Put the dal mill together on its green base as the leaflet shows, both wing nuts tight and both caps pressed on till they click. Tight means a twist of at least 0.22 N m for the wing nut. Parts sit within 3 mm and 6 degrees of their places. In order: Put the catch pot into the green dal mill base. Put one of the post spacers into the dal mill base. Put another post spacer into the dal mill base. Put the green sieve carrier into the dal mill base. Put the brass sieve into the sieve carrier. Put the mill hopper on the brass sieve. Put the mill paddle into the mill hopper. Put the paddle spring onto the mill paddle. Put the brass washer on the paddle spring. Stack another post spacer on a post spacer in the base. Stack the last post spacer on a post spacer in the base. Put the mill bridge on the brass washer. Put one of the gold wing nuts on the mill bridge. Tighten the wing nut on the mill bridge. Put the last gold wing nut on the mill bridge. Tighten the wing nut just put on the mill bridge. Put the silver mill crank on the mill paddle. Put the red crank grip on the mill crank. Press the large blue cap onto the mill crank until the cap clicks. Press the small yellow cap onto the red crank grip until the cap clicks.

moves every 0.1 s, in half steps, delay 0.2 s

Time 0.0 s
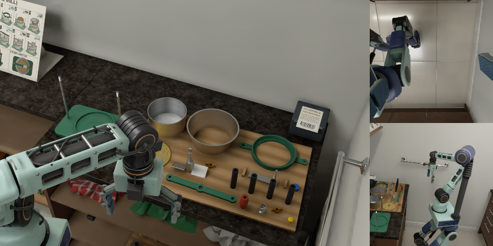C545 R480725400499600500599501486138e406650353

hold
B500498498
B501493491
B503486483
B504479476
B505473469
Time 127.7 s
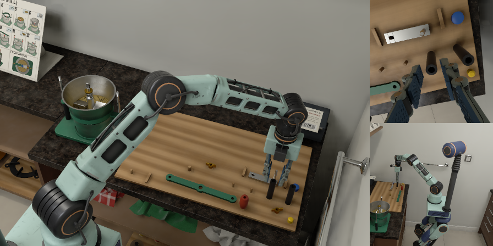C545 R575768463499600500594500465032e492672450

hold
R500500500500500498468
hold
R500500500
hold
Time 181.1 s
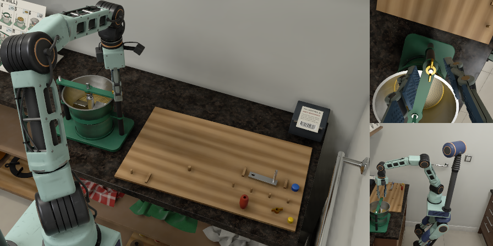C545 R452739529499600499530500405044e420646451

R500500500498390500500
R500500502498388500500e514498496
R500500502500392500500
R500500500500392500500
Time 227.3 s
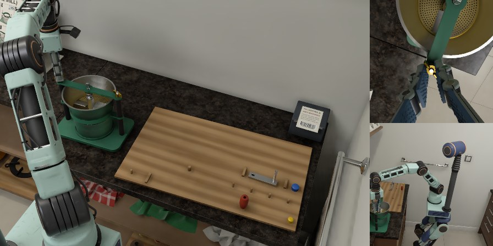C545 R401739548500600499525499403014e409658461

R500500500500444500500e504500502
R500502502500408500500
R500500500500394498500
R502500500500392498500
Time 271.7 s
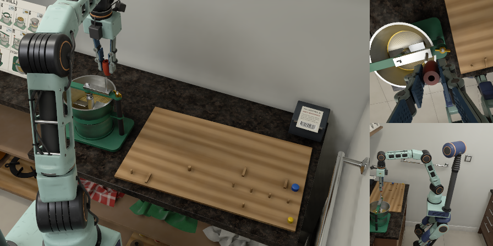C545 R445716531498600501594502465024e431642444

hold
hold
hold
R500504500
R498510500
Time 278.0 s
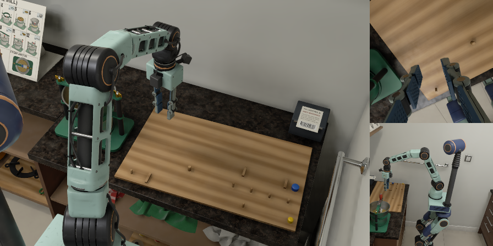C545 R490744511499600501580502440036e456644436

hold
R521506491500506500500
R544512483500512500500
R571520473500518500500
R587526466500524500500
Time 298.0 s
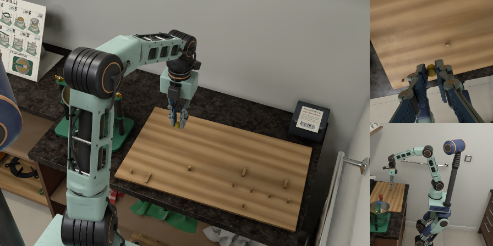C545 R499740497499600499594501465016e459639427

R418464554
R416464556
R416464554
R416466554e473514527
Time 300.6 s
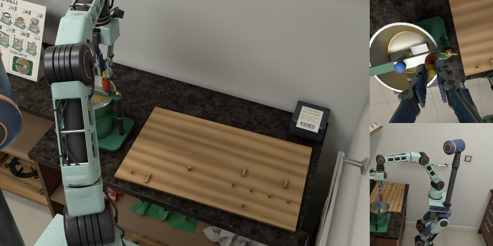C545 R443722533498600500593502464016e442649445

R498510500
R498512500
R500512500
R500510500
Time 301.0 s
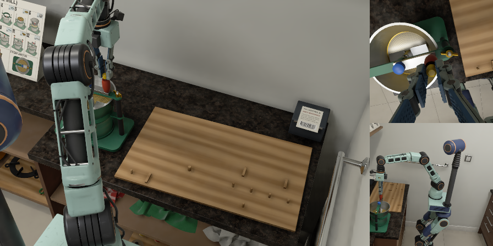C545 R443724532498600501593502464016e442649444

R500512500
R500516500
R500520500
R498522500
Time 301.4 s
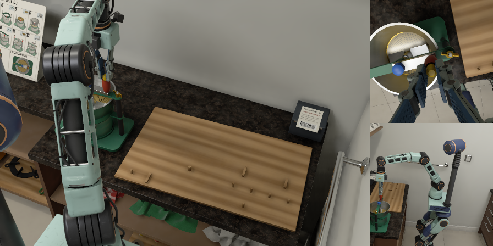C545 R443725532498600501593503464016e442649444

R500502502500500500500
R500502502498500500500
hold
hold
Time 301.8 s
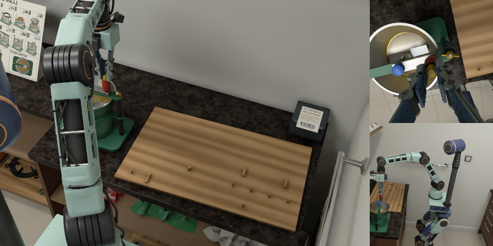C545 R443725532498600502593503464016e442649444

hold
hold
R500502500500500500514
R500502498498500500512
hold
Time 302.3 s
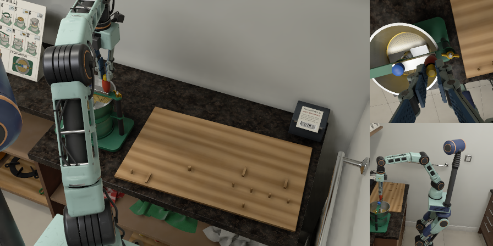C545 R443725533498600501593503464016e442649444

hold
R500498500
R500486500
R498470498500500500522
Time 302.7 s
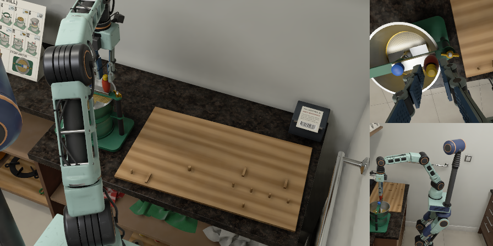C545 R443726532497600500593502464028e442649445

R491458479
R480454454
R472458433
R469468425
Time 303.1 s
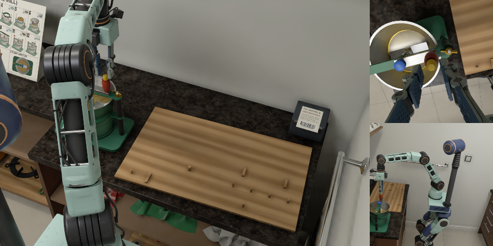C545 R442720531497600500593502464034e442648443

R470482433
R475496445
R484508464
R492512483
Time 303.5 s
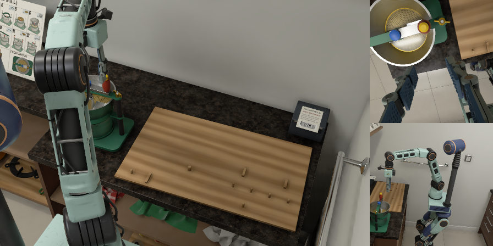C545 R436713516497600501593503464050e442640427

R497510494
hold
hold
hold
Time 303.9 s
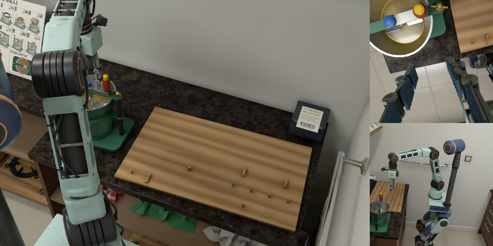C545 R434715510498600500593502464050e442638423

hold
hold
hold
hold
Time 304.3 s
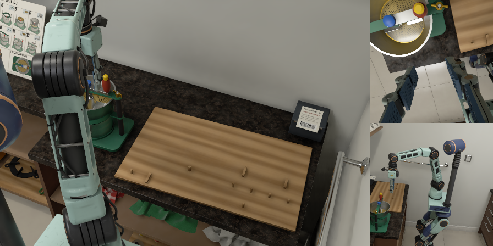C545 R434715510497600500593502464050e442638423

hold
hold
hold
hold
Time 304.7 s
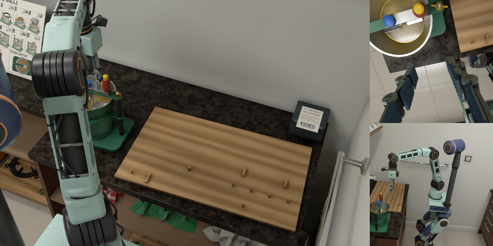C545 R434715510497600500593502464050e442638423

done
